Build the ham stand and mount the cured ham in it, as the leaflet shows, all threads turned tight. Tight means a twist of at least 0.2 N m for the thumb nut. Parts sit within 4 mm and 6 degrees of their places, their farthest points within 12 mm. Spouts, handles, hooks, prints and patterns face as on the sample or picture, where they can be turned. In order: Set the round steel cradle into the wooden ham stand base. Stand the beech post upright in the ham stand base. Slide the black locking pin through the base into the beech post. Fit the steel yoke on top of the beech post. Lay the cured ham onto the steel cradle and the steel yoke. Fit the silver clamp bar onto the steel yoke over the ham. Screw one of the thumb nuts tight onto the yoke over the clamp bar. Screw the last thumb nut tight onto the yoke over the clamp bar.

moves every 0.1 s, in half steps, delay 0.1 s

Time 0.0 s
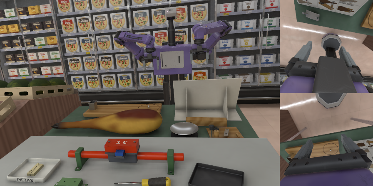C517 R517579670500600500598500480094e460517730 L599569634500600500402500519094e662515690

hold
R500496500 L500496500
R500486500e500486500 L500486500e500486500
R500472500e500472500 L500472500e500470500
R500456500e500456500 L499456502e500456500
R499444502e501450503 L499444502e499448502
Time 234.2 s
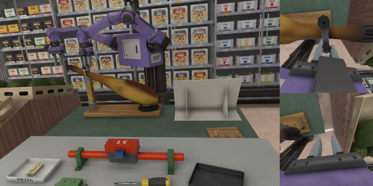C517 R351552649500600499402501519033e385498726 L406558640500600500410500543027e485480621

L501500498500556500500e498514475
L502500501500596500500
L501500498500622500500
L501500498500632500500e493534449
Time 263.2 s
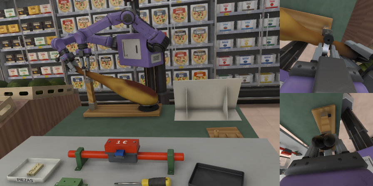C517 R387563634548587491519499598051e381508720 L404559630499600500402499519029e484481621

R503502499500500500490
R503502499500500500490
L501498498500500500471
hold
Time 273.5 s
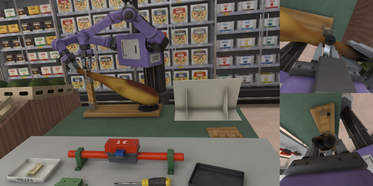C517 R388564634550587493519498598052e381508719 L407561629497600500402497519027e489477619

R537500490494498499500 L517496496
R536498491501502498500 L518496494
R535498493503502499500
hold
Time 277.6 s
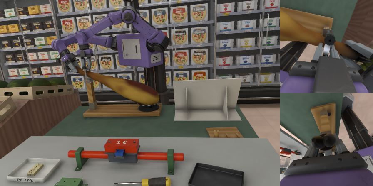C517 R388564634550586491518499598052e381509720 L406560629498600500402498519027e486479620

L505498498
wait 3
L503498499
hold
R507500499
R505500498
hold
hold
R503500499500500500510
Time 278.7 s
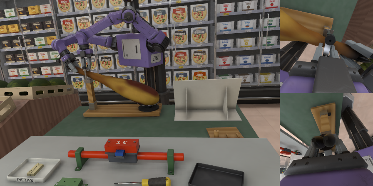C517 R388564634550586491518499598052e381509720 L406560629498600500402498519027e486479620

R503500499500500500503
hold
hold
hold
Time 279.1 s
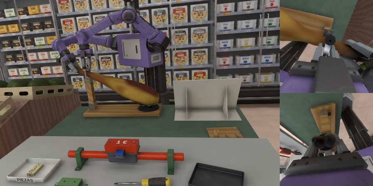C517 R388564634550586491518499598055e381509720 L406560629498600500402498519027e486479620

hold
R502500501500500500511
hold
hold
hold
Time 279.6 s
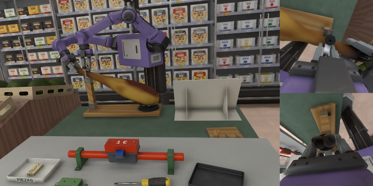C517 R388564634550586491518499598066e381509720 L406560629498600500402498519027e486479620

hold
hold
hold
L501500498
hold
hold
L500500500
R501500498
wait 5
L500500500
hold
hold
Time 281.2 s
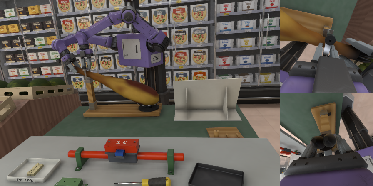C517 R388564634550586491518499598066e381509720 L406560629498600500402498519027e486479620

L500500500
hold
hold
L500500500
hold
L497500501
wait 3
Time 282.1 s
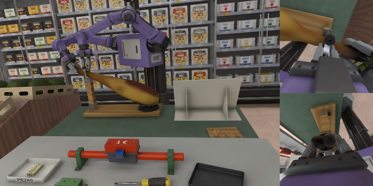C517 R388564634550586491518499598066e381509720 L405560629498600500402498519027e486480620

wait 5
L498498499
hold
hold
hold
R500496500500500500514 L499498502500500500513
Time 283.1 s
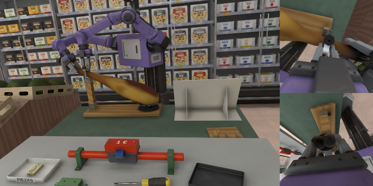C517 R388564634550586491518499598066e381509720 L405560629498600500402498519027e485480620

R497494501 L499494502
R496488500 L499490502
R491484501 L497484501
R486474503 L498474499
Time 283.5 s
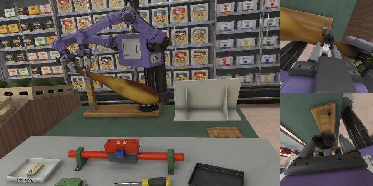C517 R388562634550586491518499598080e381509720 L404559630498600500402498519040e486480621

R479464504 L500464500
R473454506 L504454502
R473448508500500500514 L510448507500500500540
R477446518 L521448518500500500540e524476504
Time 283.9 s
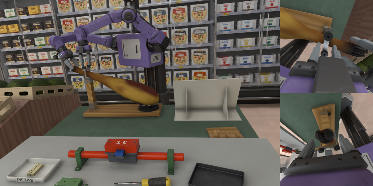C517 R384556634550586491518499598080e382507719 L405552630498600500402498519040e487478621

R484448532 L534456532500500500540e532470507
R493452551 L545462547500500500521e538464512
R502454568 L554468558e544462519
R507456577 L557468561e546462520
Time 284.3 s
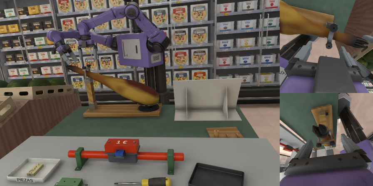C517 R381547641550586491519500598094e383503723 L411545636498600500402498519094e492473623

R507458575 L556470558e541470511
R507468560 L543476547e530482500
R506478542 L529484530e518492493
R502490520 L514492513e508498492
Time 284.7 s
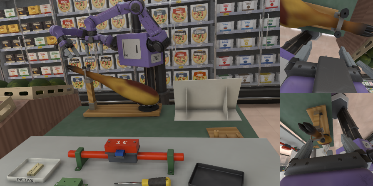C517 R382540654549586491519500598094e384502737 L420539646498600500402498519094e501467625

Le502498494
L502500501
hold
hold
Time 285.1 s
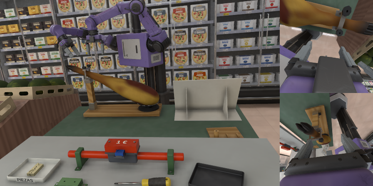C517 R382539655550586491518499598094e384502738 L421539647498600500402498519094e501467624

hold
L500500500
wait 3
R502498501
hold
hold
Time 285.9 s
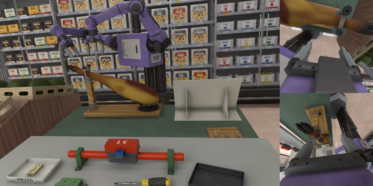C517 R382539655550586491518499598094e384502738 L421539647498600500402498519094e501467624

hold
hold
hold
hold
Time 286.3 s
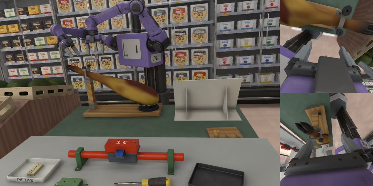C517 R382539655550586491518499598094e384502738 L421539647498600500402498519094e501467624

hold
hold
hold
hold
